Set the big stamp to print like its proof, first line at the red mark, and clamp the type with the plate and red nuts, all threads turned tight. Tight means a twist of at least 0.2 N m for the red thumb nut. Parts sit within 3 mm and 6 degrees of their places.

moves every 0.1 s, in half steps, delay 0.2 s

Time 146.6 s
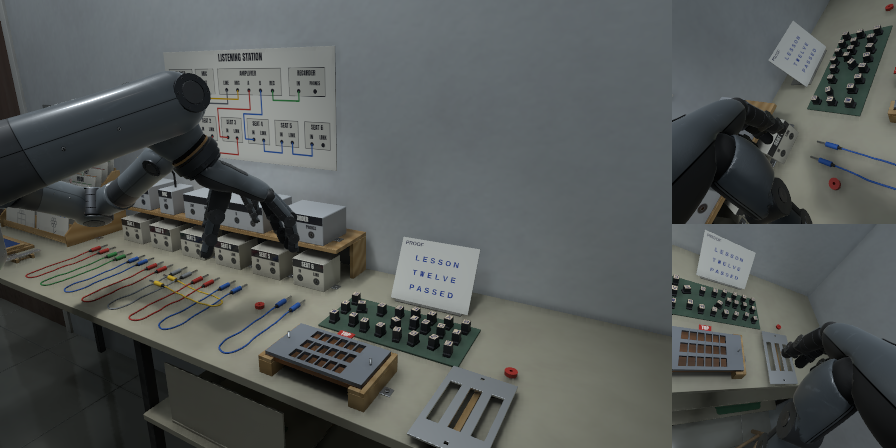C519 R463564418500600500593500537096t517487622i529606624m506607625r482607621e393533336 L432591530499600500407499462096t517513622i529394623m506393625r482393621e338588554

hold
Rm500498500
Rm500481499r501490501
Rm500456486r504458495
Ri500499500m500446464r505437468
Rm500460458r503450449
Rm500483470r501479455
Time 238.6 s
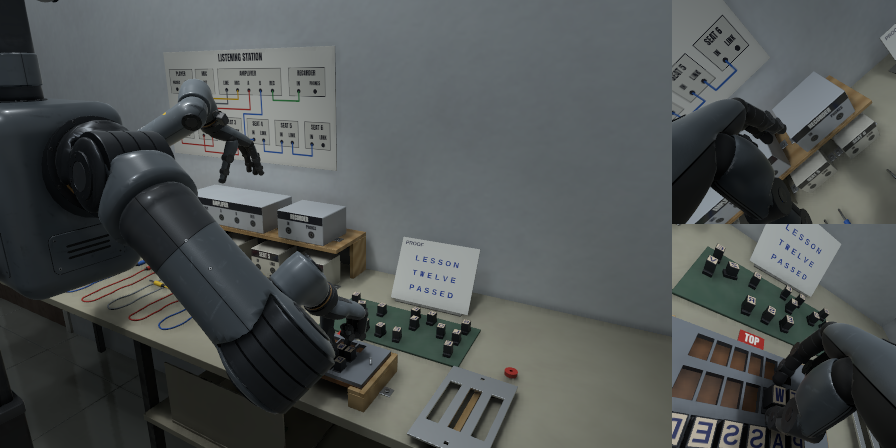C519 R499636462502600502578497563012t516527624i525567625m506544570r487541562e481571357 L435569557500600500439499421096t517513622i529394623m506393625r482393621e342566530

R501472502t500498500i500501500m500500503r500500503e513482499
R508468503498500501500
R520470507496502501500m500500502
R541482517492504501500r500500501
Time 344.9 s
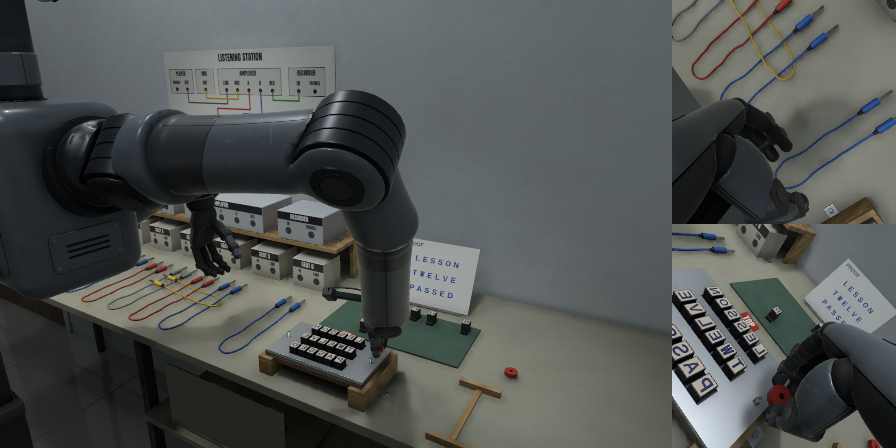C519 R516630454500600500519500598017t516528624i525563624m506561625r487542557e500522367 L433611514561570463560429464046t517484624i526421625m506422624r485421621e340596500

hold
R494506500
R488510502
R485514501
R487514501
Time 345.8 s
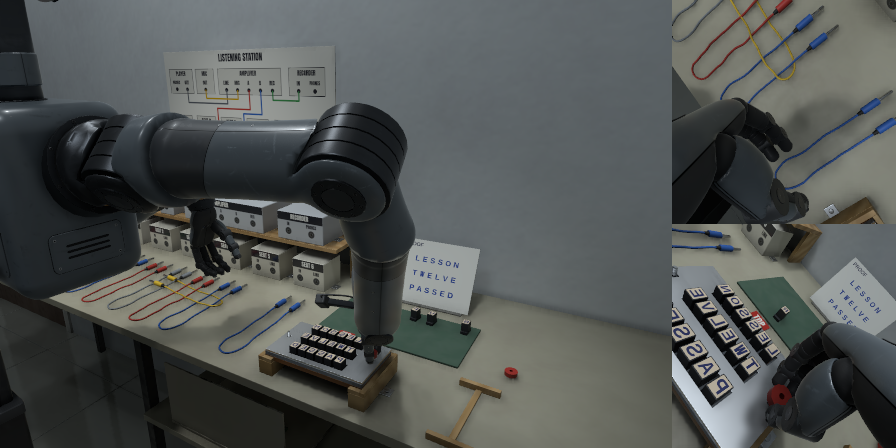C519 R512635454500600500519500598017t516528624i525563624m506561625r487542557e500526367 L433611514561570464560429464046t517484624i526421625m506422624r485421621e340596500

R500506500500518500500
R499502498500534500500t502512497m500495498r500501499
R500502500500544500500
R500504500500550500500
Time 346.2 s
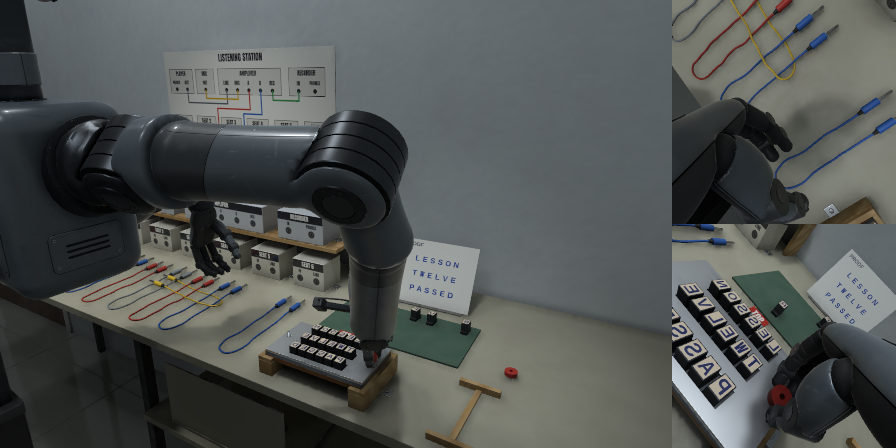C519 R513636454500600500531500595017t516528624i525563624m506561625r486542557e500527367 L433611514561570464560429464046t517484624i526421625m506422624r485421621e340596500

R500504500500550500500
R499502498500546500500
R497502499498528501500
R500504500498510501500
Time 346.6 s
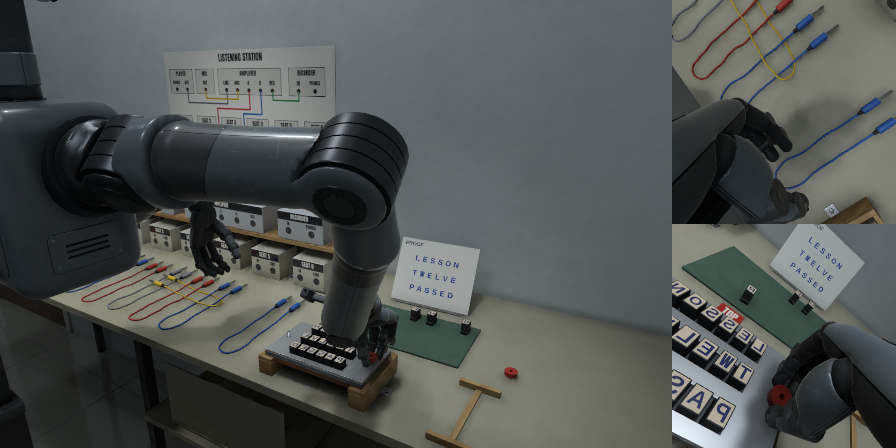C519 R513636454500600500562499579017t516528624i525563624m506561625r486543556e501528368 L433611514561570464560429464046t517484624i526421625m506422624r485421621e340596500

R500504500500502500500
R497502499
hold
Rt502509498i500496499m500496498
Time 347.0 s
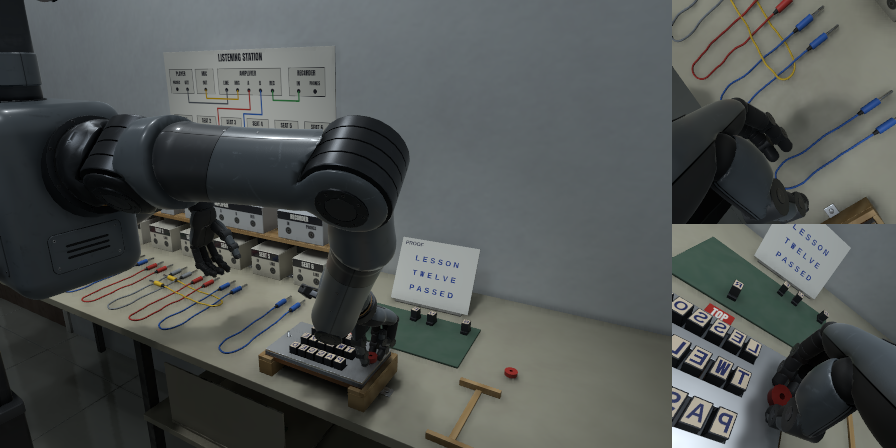C519 R513636454500600500565500576017t516528623i525563624m506561625r486543556e501528368 L433611514561570464560429464046t517484624i526421625m506422624r485421621e340596500

Rt501503500i500499500m500498500
Rt500499500i500501500m500501500
Rt500499500i500501500m500501500
Rt500498500i500502500m500502500
R500502500t500498500i500502500m500502500
Rt500495500i501506500m500507500r500499502
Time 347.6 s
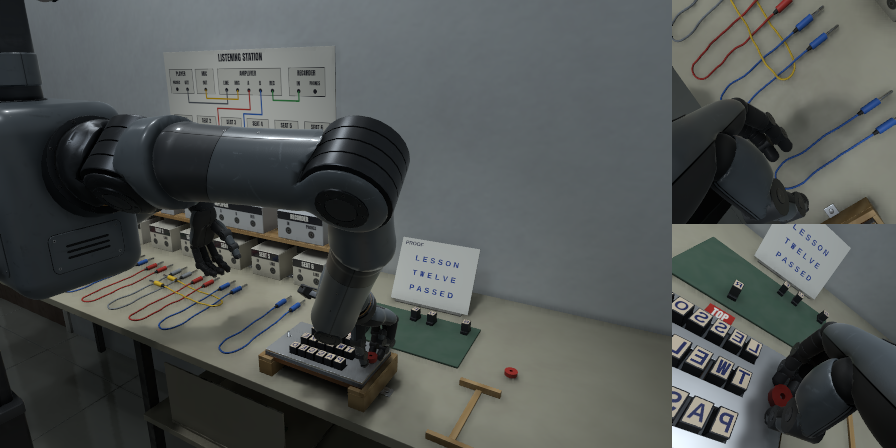C519 R512636454500600500565500576021t516526624i525565624m506563625r486543556e501528368 L433611514561570464560429464046t517484624i526421625m506422624r485421621e340596500

Rt500492500i501509500m500512500r500499505
Rt500494500m500509500r500499505
Rr500499505
Rr500499505
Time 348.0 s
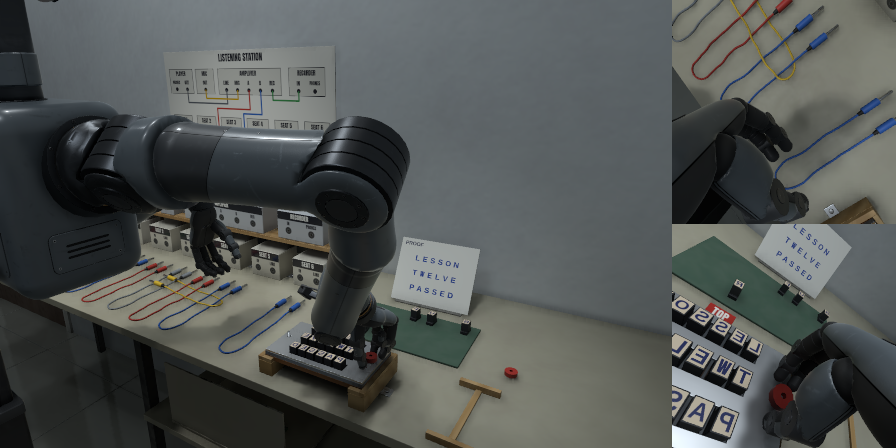C519 R512636454500600500565500576038t516519624i526573624m506574625r487542561e501528369 L433611514561570464560429464046t517484624i526421625m506422624r485421621e340596500

Rr500499504
Rr500499503
R501498502506500493500
R502496506513500489500
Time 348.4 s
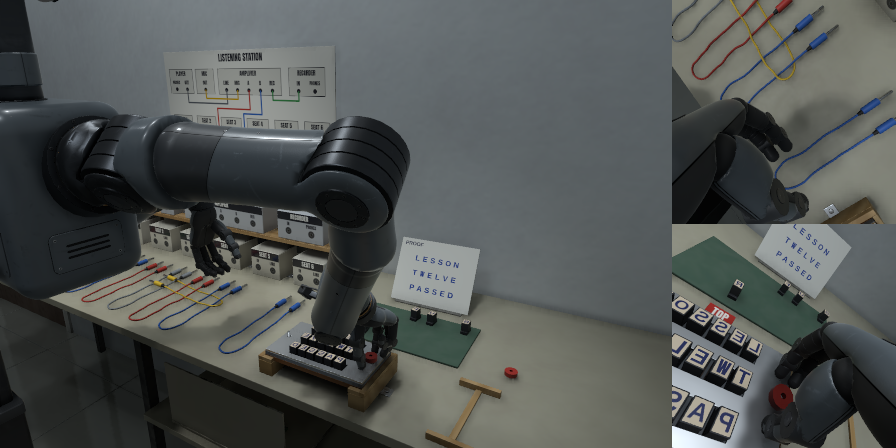C519 R513636454500600500565500576040t516518624i526575624m506575625r487540566e501528369 L433611514561570464560429464046t517484624i526421625m506422624r485421621e340596500

R500498523512500491500
R503500542e513514527
R513500546t501501500
R525498537
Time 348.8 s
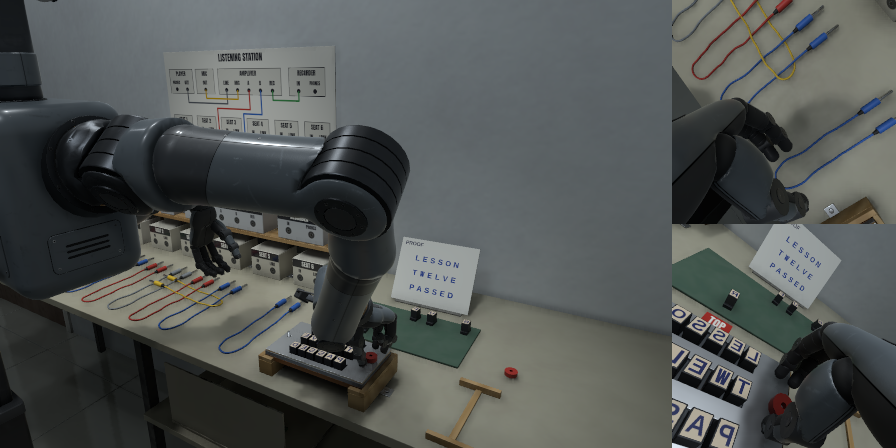C519 R513636458506600507565491575043t516516624i526575624m506575625r487540566e502531370 L433611513561570464560429464046t517484624i526421625m506422624r485421621e340595500

R537500518t500507499
R542500497t498507499
R536500476t497505499
R524502461t496502500
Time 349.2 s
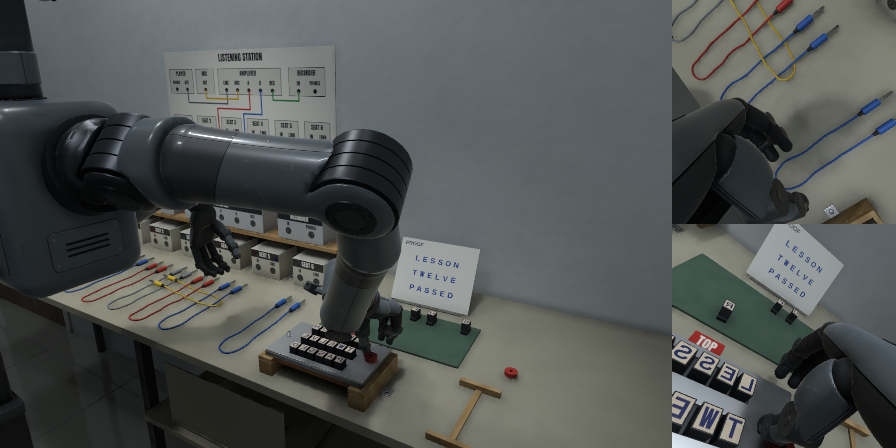C519 R519636464506600507565491575038t520520623i526575624m506575625r487540566e503532373 L432611514561570463560429464046t517484624i526421625m506422624r485421621e339595500

R501504457t496498500 L499498498
R481502462t496495501 L499498498
R464502479t498492501
R457502499t500491501
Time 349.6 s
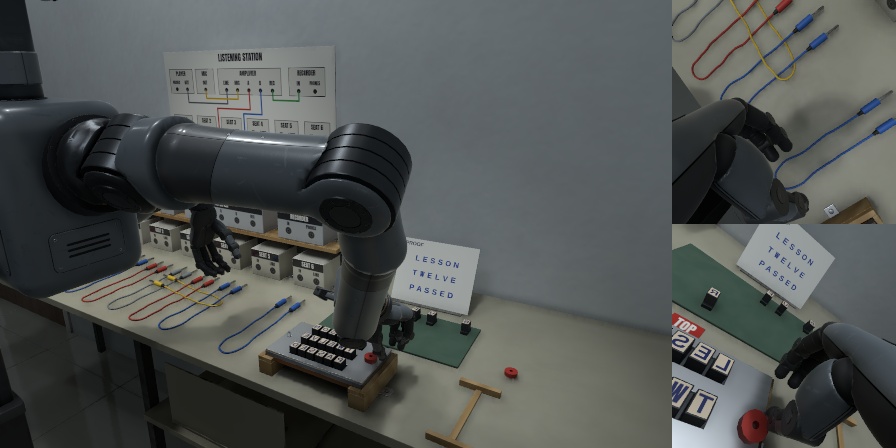C519 R521635456506600507565491575032t515526622i526575624m506575625r487540566e501530369 L433611514561570464560429464046t517484624i526421625m506422624r485421621e339595500

R461502521t503491501
R471502537t506494501
R495500543t508500501 L497500503
R517500538t507506500
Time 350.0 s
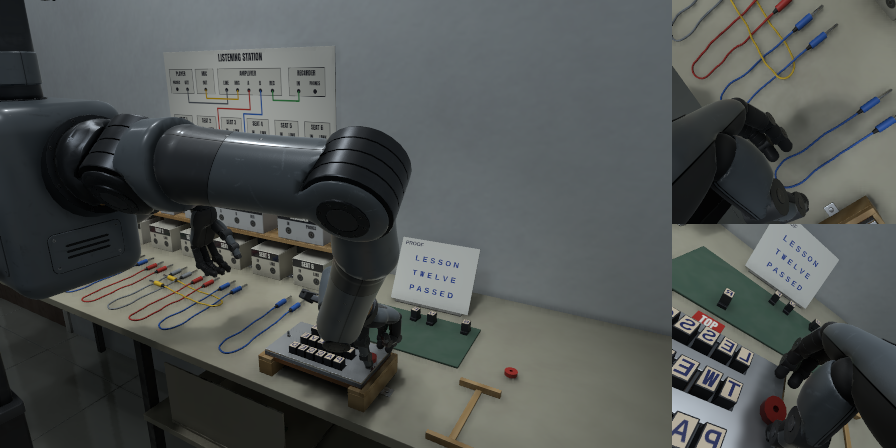C519 R514636458506600507565491575047t512511623i526575624m506575625r487540566e502531370 L433611513561570464560429464046t517484624i526421625m506422624r485421621e340595500

R534500521t505510500
R542502499t501512499e504494505
R537502475t499510499 L504500499
R524500461t496506500
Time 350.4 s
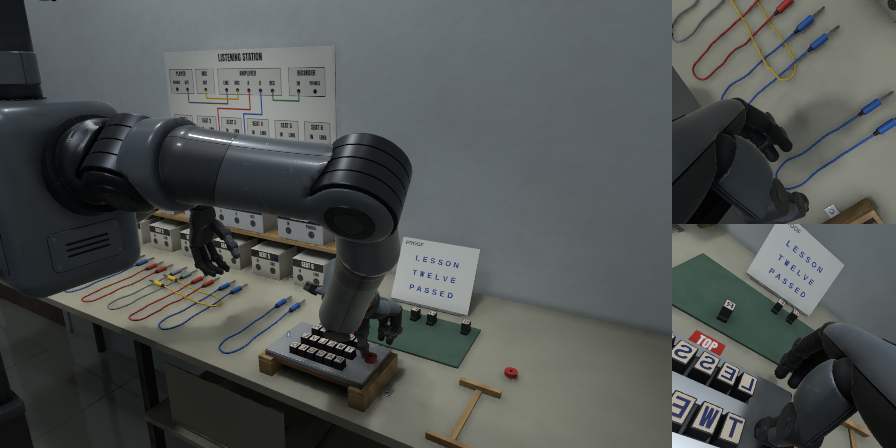C519 R519636464506600507565491575041t522517624i526575624m506575625r487540566e503532374 L432611514561570464560429464046t517484624i526421625m506422624r485421621e339596500

R502502454t495501500
R480502460t495496501
R465504477t496492501 L499500498
R454504498t498488502
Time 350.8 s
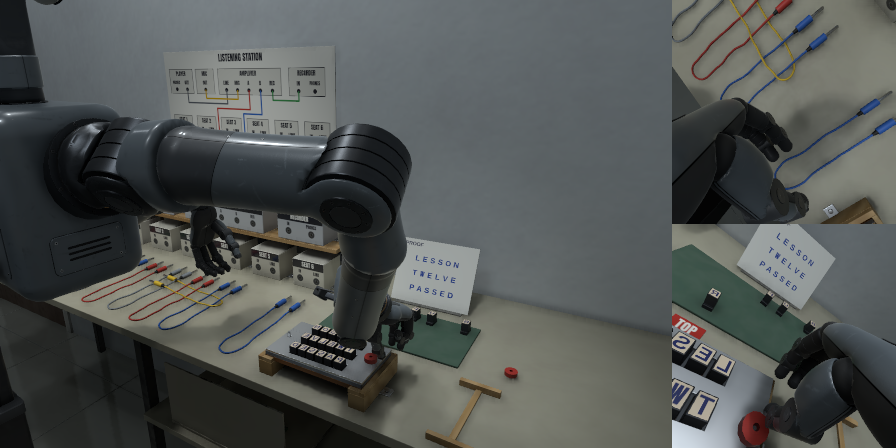C519 R521635456507600507565491575029t517529622i526575624m506575625r487540567e501530369 L433611514561570464560429464046t517484624i526421625m506422624r485421621e340596500

R458504520t501487502 L496500501
R468502538t505489501 L496500501
R491500544t508497501
R514502542t510504501 L498502505
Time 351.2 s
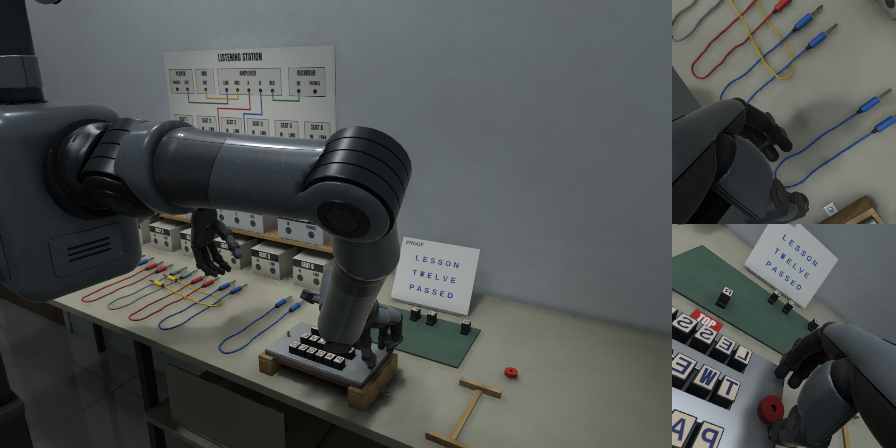C519 R514636458506600506565491575047t509511623i526575624m506575625r487540567e502531370 L433611513561570463560429463046t517484624i526421625m506422624r485421621e340596500

R535502523t508510500
R543502501t504514500 L503500501
R537502475t500514499 L506500498
R525502458t498509499
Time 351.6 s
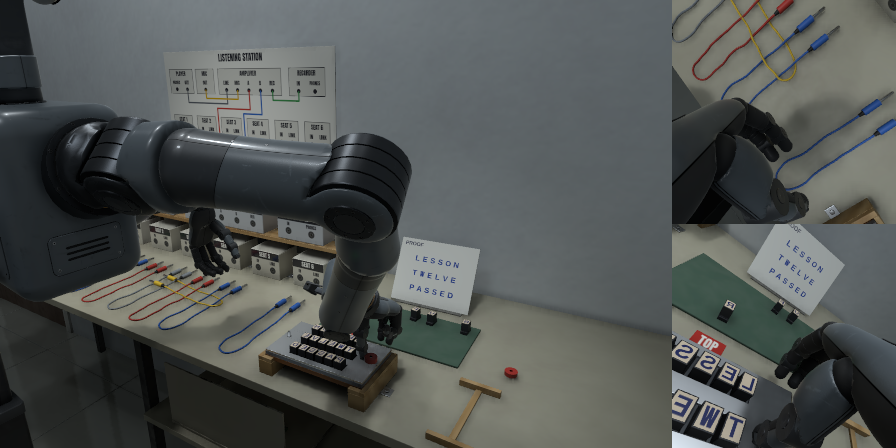C519 R519636464505600507565492575044t523514624i526575624m506575625r487540567e503533373 L432611514561570464560429464046t517484624i526421625m506422624r485421621e340596500

R504504454t496503500e491482478
R482504460t494497501 L500498496
R465504477t493492501
R455506496t495487502
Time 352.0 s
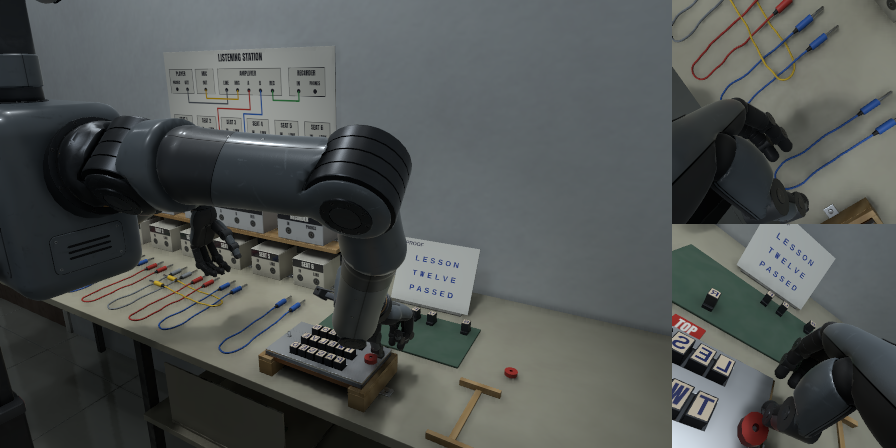C519 R521635457507600507565490575026t520532622i526575624m506575625r487540567e501530369 L433611514561570464560429464046t517484624i526421625m506422624r485421621e340596500

R456504519t499482502
R464504533t502480503 L494498502
R477504541t505480503 L494500502500500500500
R490504540t511482503 L493500505
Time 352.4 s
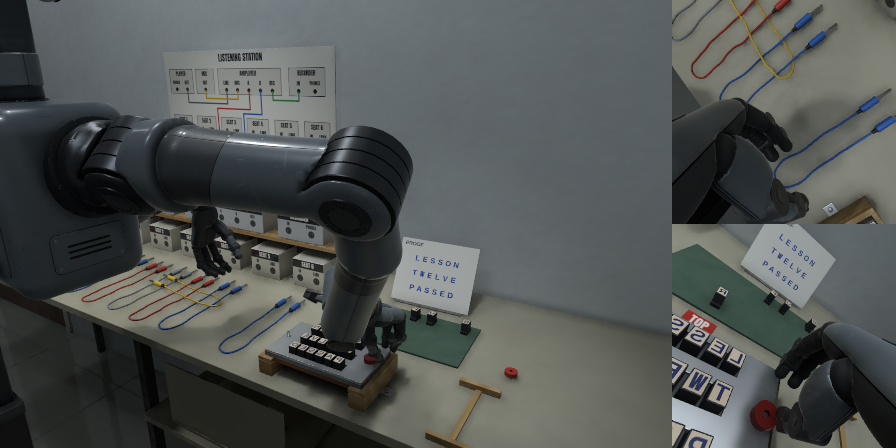C519 R518636458508600506566490575031t504527621i526575624m506575625r487540567e502531370 L434611513561571463560429464046t517484624i526421625m506422624r485421621e340596500

R504506526t515485502
R512506508t518488502 L495500504
R513504484t518491502
R509504462t515492501
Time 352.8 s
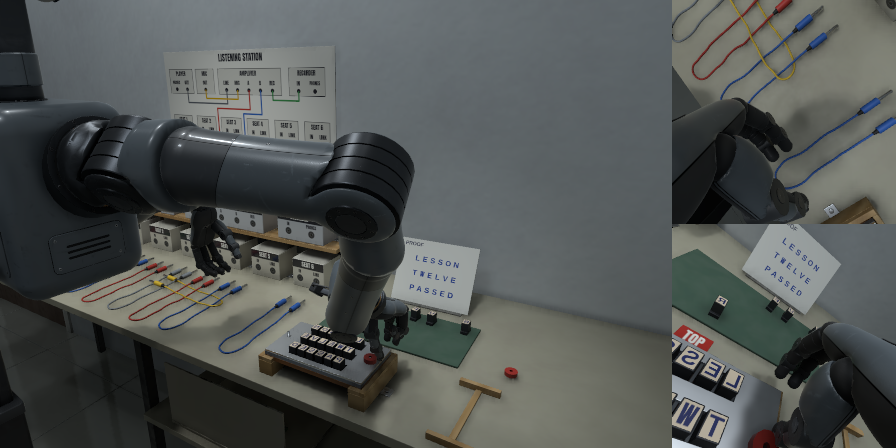C519 R521636463506600506564491576042t512516623i526575624m506575625r487540567e503532373 L433611514561571464561429464046t517484624i526421625m506422624r485421621e340596500

R492506456t510493501 L500498496
R475506456 L502498495
R457506472
R444506489t501481501
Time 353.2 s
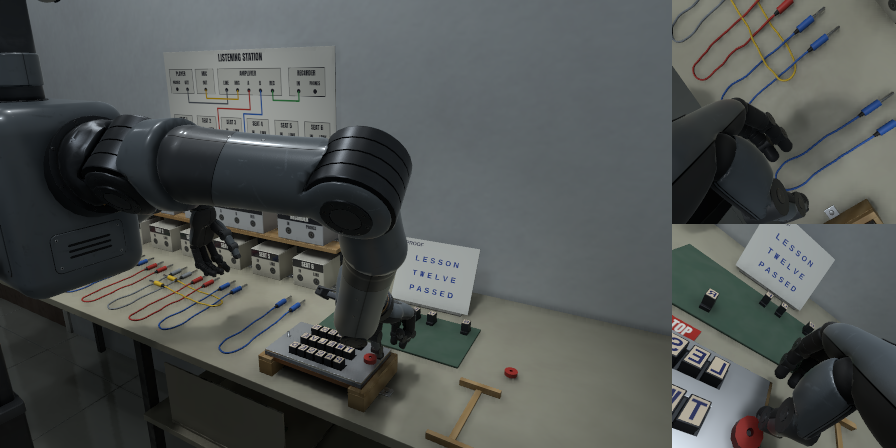C519 R522635457507600507565490575031t524527623i526575624m506575625r487540567e501530369 L433611514561571464561429464046t517484624i526421625m506422624r485421621e340596500

R436508501t501477501e502504506
R438508505498498505500t505474501
R461502504493500509500t509483500 L493500503
R495506491487500511500t502494500
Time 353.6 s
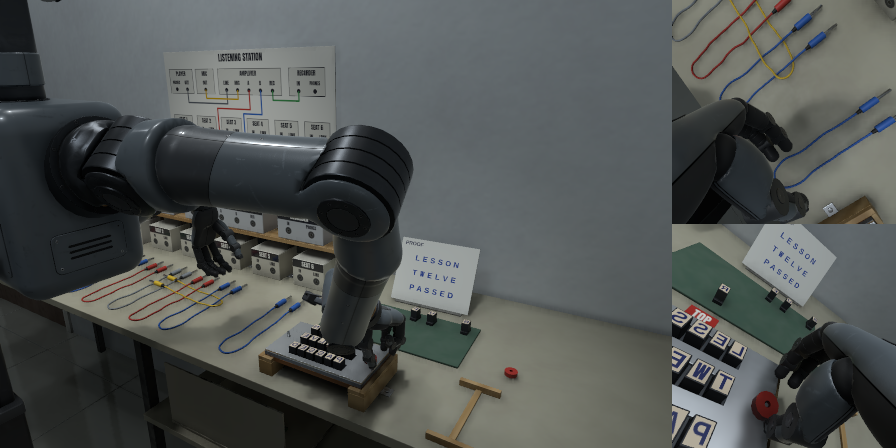C519 R513636455506600506565492576049t520510624i526575624m506575625r487540567e501530368 L433611513561571464561429463046t517484624i526421625m506422624r485421621e340596500

R509504490491500510500t496508500
R506502493t495514500
R500500496t495513500
hold
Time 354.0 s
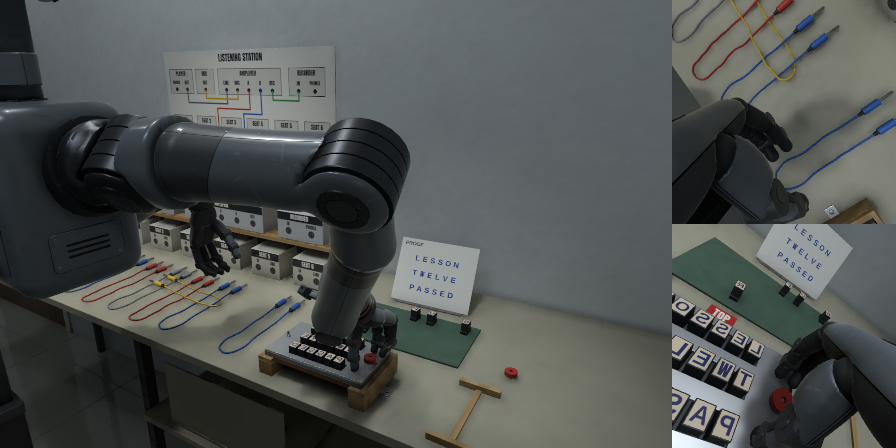C519 R513637454500600500565500576047t519511624i526575624m506574625r487540567e501529369 L433611514561571464561429464046t517484624i526421625m506422624r485421621e340596500

hold
Rt500502499i500499500m500499499
R502502499t500501500i500501500m500500499
R502502499i500501500m500501500
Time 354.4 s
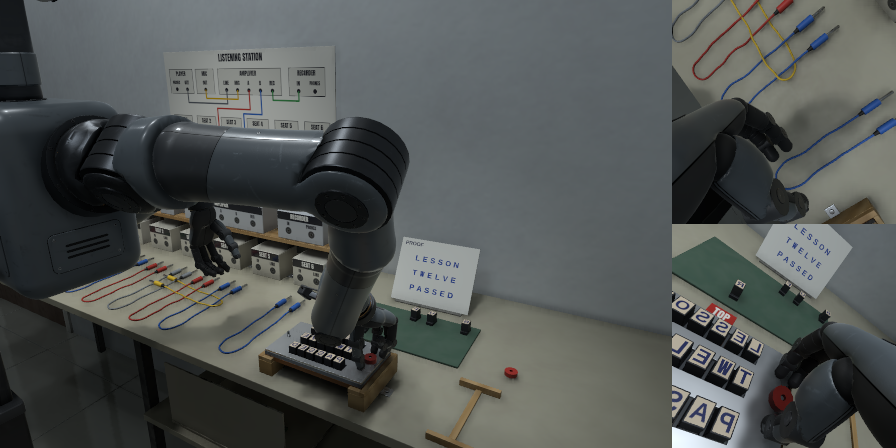C519 R512637454500600500565500576040t517518624i526574624m506574625r487540567e501529369 L432611514561571464561429464046t517484624i526421625m506422624r485421621e340596500

hold
R502502499499500498500
hold
hold
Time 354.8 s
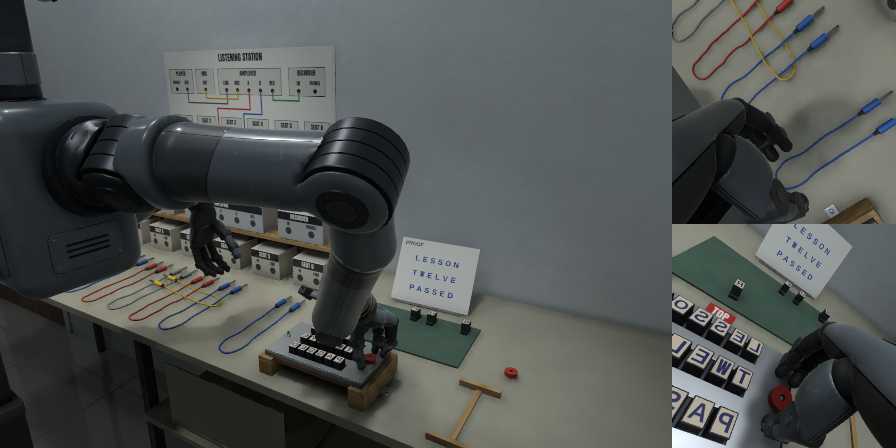C519 R513637454500600500565500576040t517519624i526575624m506575624r487540567e501529369 L432611514561571464561429464046t517484624i526421625m506422624r485421621e340596500

R502500499508500493500
R501498504515500488500i500499500
R502500523
R506502543
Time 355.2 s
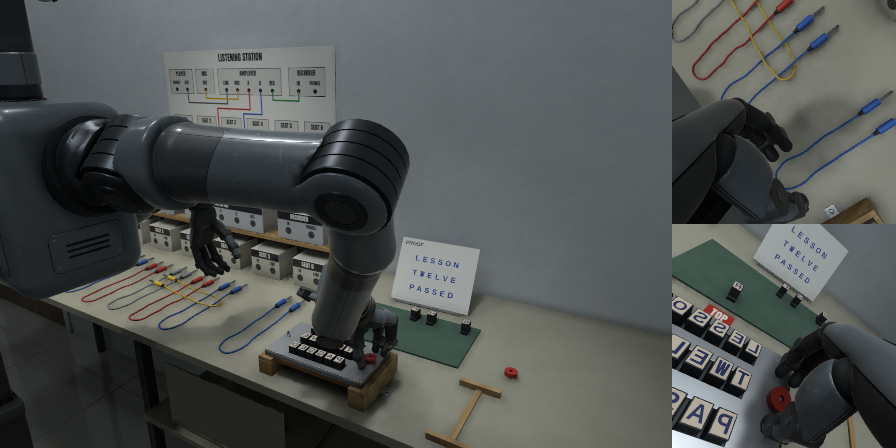C519 R513636454504600505565494576041t517518624i526575624m506575625r487540567e501530368 L432611514561571464561429464046t517484624i526421625m506422624r485421621e340596500

R515502550502500499500
R524502540t502506499
R538502522t502511499
R545502500t500513499
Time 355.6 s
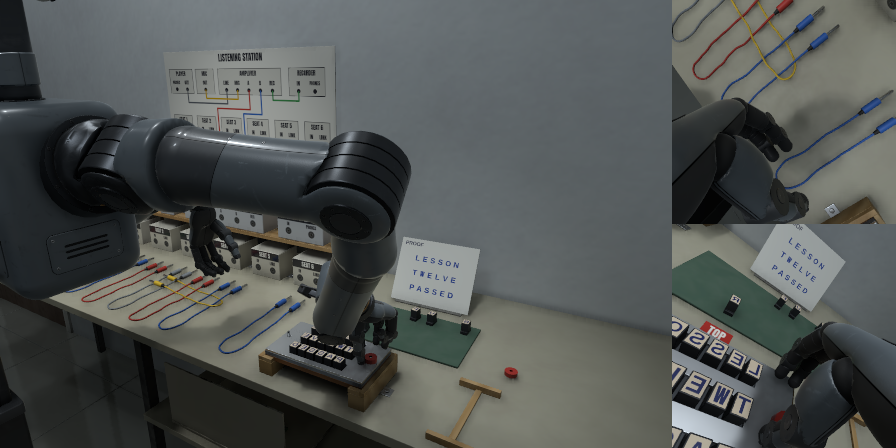C519 R515636462504600506565493575049t518510624i526574624m506575625r487540567e503533372 L432611513561571464560429464046t517484624i526421625m506422624r485421621e340596500

R540502476t498510499
R524502461t496504499
R499502458 L501498497
R480500465t497496501
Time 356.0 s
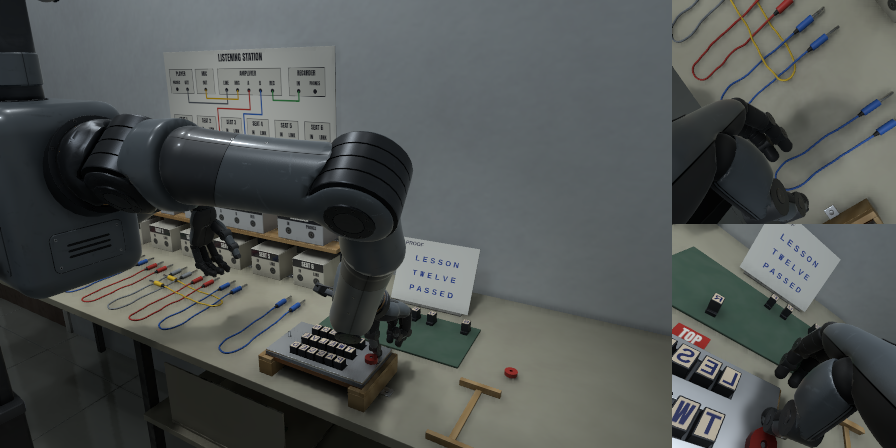C519 R522636460505600506565492575032t518526622i526574624m506575625r487540567e502532371 L433611514561571464561429464046t517484624i526421625m506422624r485421621e340596500

R466500483t499494501
R459500505t500492502e503498503 L498500501
R463500525t502492501
R472500539t503494501
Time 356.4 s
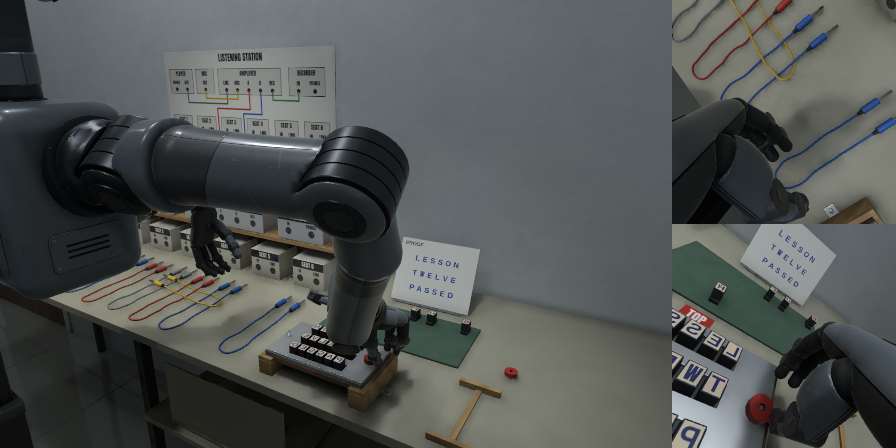C519 R517636455506600506566491575035t511523622i526574624m506575625r487540567e501530368 L433611513561571464561429464046t517484624i526421625m506422624r485421621e340595500

R491502544t509499501 L497502503
R515502544t510505501
R534502528t510512501
R546502508t506519500
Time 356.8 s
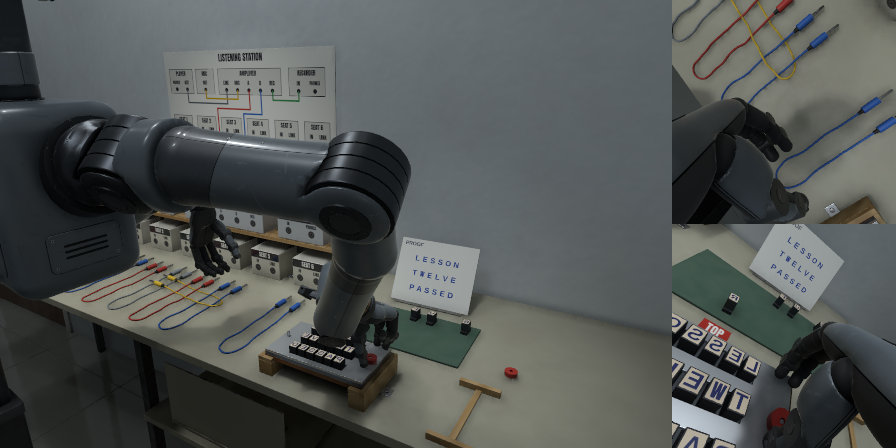C519 R515636461505600506565493575055t515504623i526574624m506575625r487540567e503533372 L432611513561571464560429464046t517484624i526421625m506422624r485421621e340595500

R550502479t502520499
R542504454t499516499
R510502443501500497500t497507499 L505498496
R474500448500500500500t496501500
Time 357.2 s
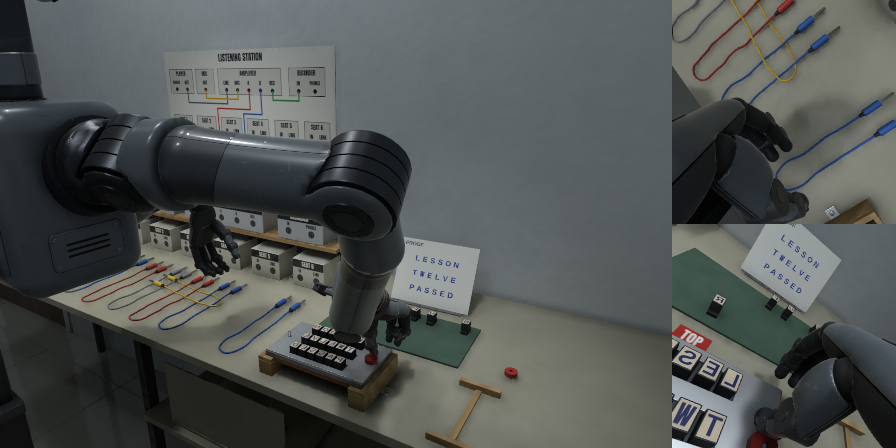C519 R523636459505600506565492575033t524526623i526574624m506575625r487540567e502531371 L432611514561571464561429464046t517484624i526421625m506422624r485421621e339595500

R450502476493500505500t495497500
R445502506486494509500t496496501i500498500m500497500
R459502516488468509500t498498501i500499500m500498500 L497502503
R483502511495440504500t500504500i500497500m500497500r500500498
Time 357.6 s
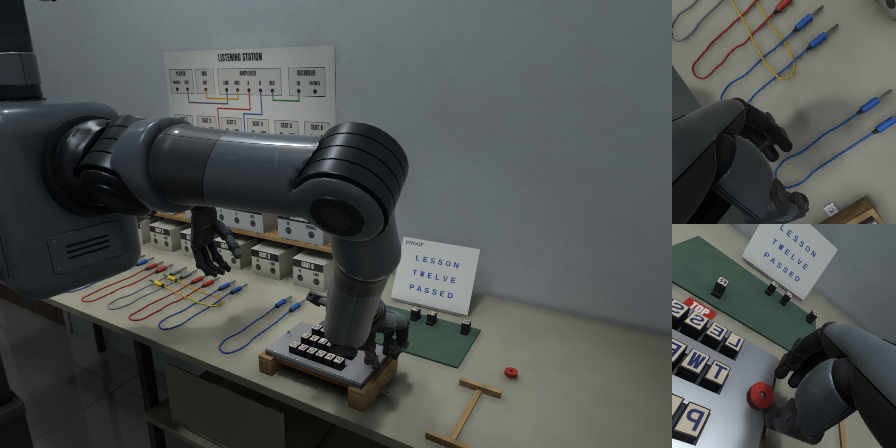C519 R515637453502600502565498576032t517526623i526574624m506575625r487540567e500529367 L433611513561571464561429464046t517484624i526421625m506422624r485421621e340595500

R500502500500428500500t500497500i500499500r500500501
R503502497502426499500t500495500i500499500r500500501 L501498497
R503502497500424500500
R502502499500430500500t500495501
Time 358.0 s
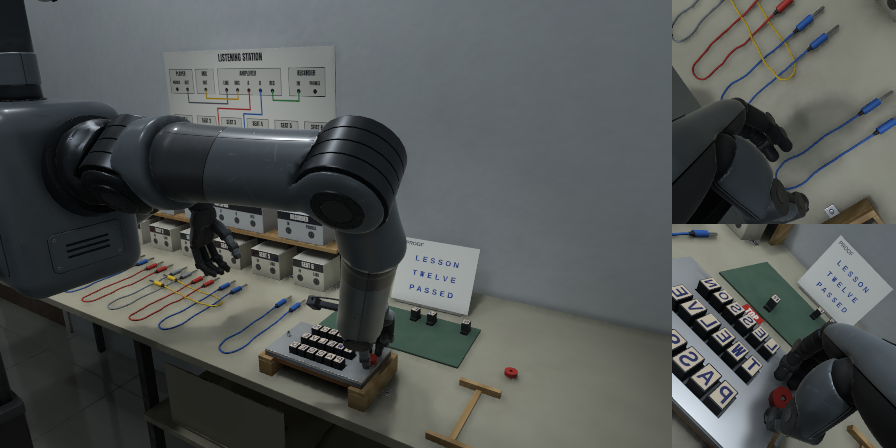C519 R512637454500600500521500598031t517524623i526572624m506572624r487540567e500528367 L432611513561571464561429464046t517484624i526421625m506422624r485421621e340595500

R503502501500456500500e503518503
hold
R501502497t499498500
Rt498498500
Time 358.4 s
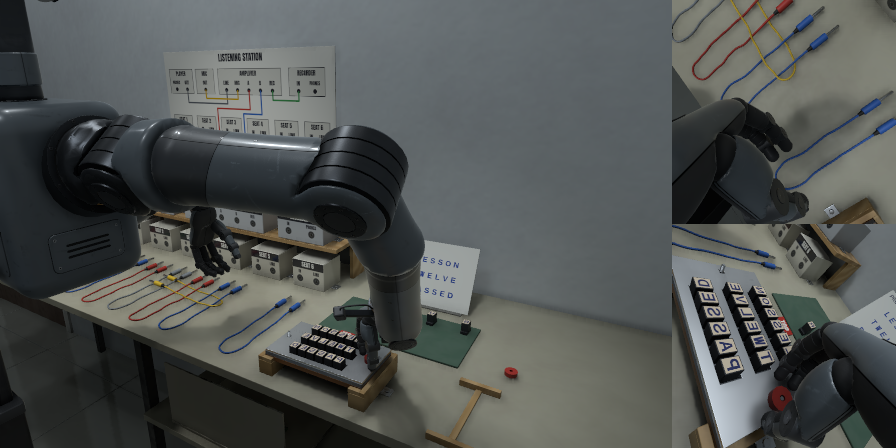C519 R512637454500600500488500599034t518521624i526572624m506572624r487540567e501531367 L432611514561571464561429464046t517484624i526421625m506422624r485421621e340596500

hold
R503502501t499499500
R503502503t499502500i500498500m500497500
Rt500505500i500496500m500495500
Ri500496500m500495500
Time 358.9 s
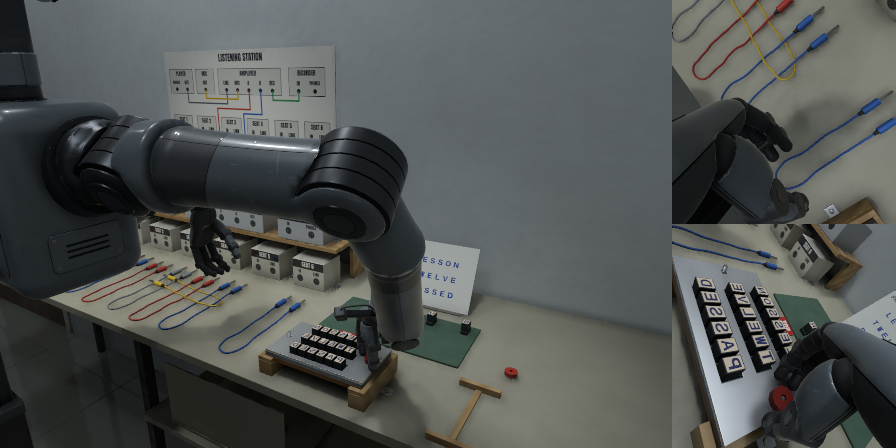C519 R512637454500600500488500599034t517521624i526571624m506571625r487540567e501531367 L432611514561571464561429464046t517484624i526421625m506422624r485421621e340596500

Rt500505500i500496500m500495500
Rt500505500i500496500m500495500
Rt500506500i500496500m500495500
Rt500506500i500496500m500499500
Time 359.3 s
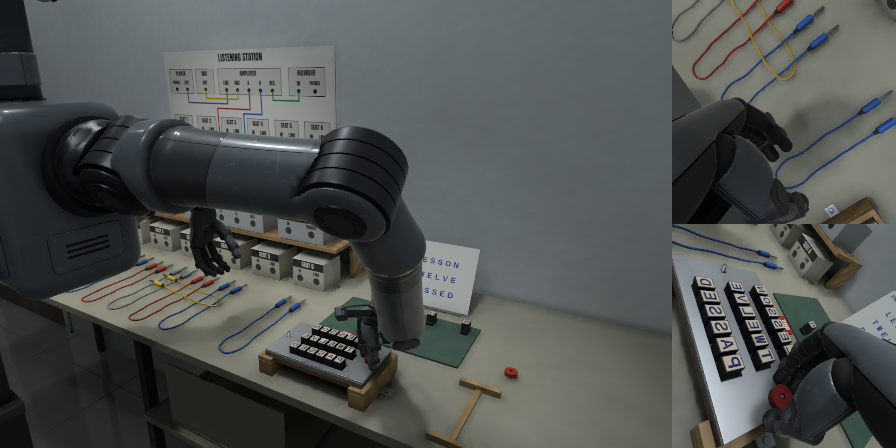C519 R512637453500600499488501599025t517524624i525566624m506564625r487540567e501531367 L433611513561571464561429464046t517484624i526421625m506422624r485421621e340596500

Rt500506500i500496500m500501500
Rt500503499i500499500m500499499
Rt501512496i500495498m500493497r500500498
Rt502523492i499490496m500488495r500500497
Rt503529489i499486495m500486494r500500497
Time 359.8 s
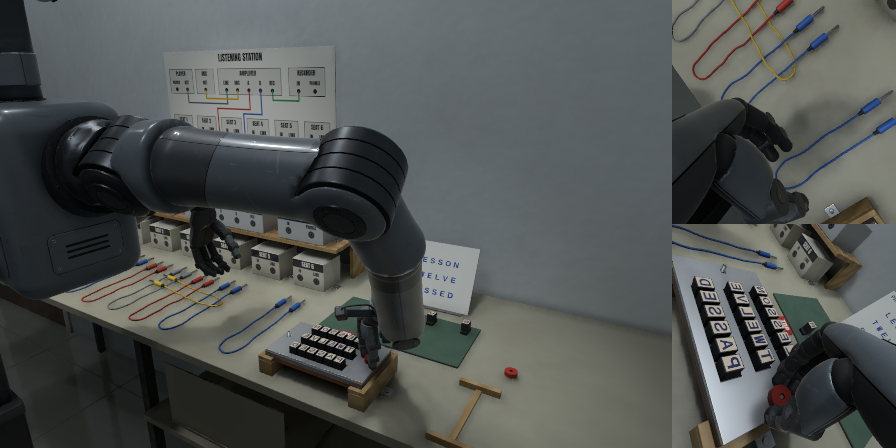C519 R512637454500600500488501599019t517528624i525563625m506563624r487540567e501531367 L432611514561571464561429464046t517484624i526421625m506422624r485421621e340596500

R501502502500504500500r500500497
R501502502500518500500r500500497
R503502503502536499500r500500497
R503502503502552499500r500500497
R503502503500562500500
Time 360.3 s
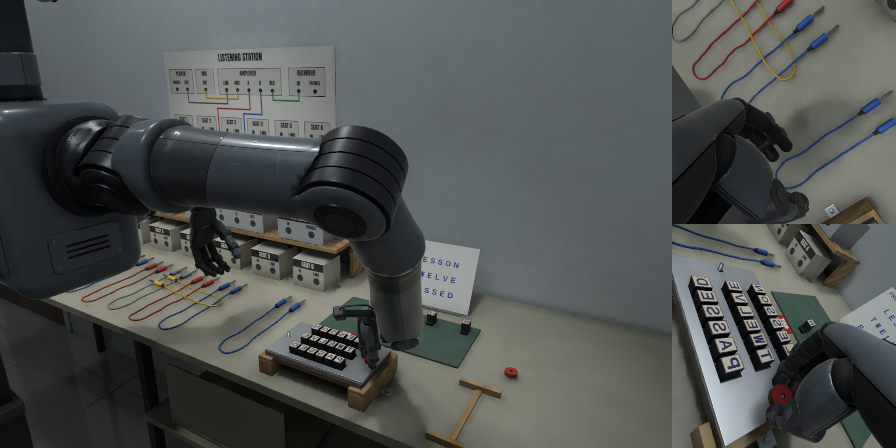C519 R512637454500600499496501600016t515529623i525562624m506562624r487540562e500530367 L433611514561571464561429464046t517484624i526421625m506422624r485421621e340596500

R506500504500566500500t506527490i499489496r500501497
R505500502500566500500
R505500502500566500500
R504500500499564498500t507528490m500486494r500501499
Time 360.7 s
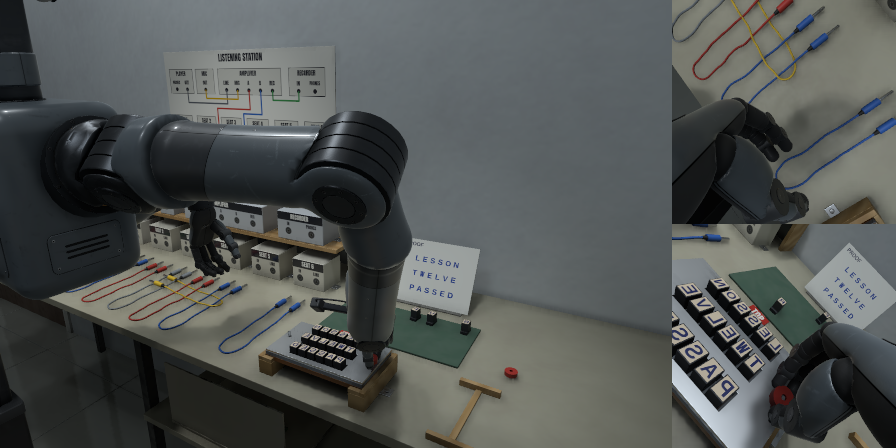C519 R512637454499600500539500592016t514529623i525560624m506563624r487541558e501527368 L432611514561571464561429464046t517484624i526421625m506422624r485421621e340596500

R506500500499558498500
R506502498499546498500
R504500499499528498500
Rt509528490m500485494r500501499
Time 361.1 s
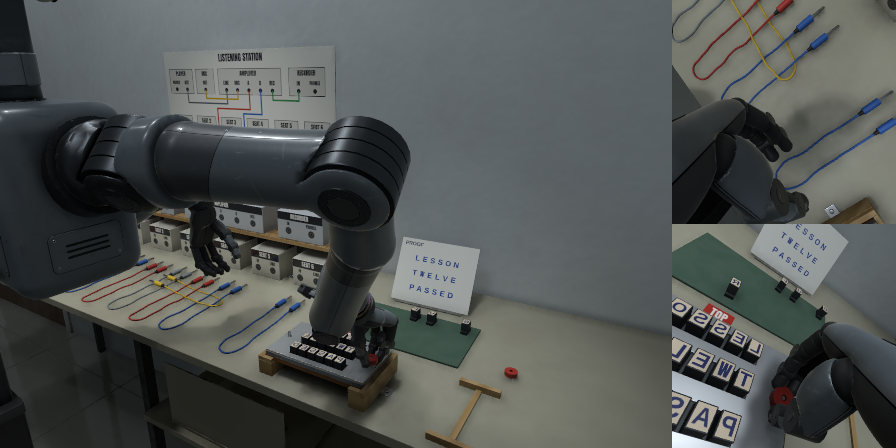C519 R512637454500600500574500567016t514529623i525560623m506563624r487542557e502530371 L432611514561571464561429464046t517484624i526421625m506422624r485421621e340596500

hold
hold
R506500498500514500500
R506500498500530500500t510528489i499491497m500485493
